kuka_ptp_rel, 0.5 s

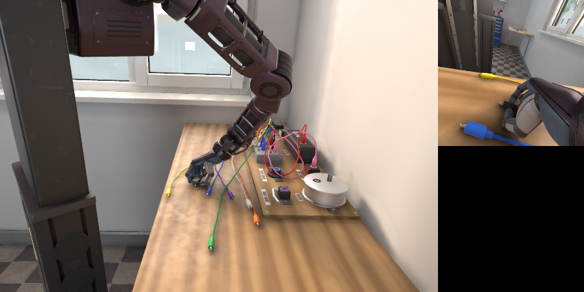R joints 56 16 -121 70 124 -50 -79, 259 -23 -2, -39 -22 -90, -49 87 0, 1, tips 14 29 90, 17 48 91, 6 37 55, -8 34 50, -18 33 45. Torso joints 819. Base. Camera -185 -641 420, 60 71 -36, 77 -64 3

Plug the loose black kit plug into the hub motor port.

PTP_REL {A1 1.19, A2 0.86, A3 -0.15, A4 2.32, A5 -0.40, A6 0.26, A7 1.32}
GRIP(0.0)
SET_thumb({thumb_x 0.9, thumb_y 0.1, thumb_z -0.8})
SET_index({index_x 1.0, index_y -0.6, index_z -0.9})
SET_middle({middle_x 0.0, middle_y 1.0, middle_z -1.1})
SET_little({little_x -0.4, little_y 1.0, little_z -0.8})
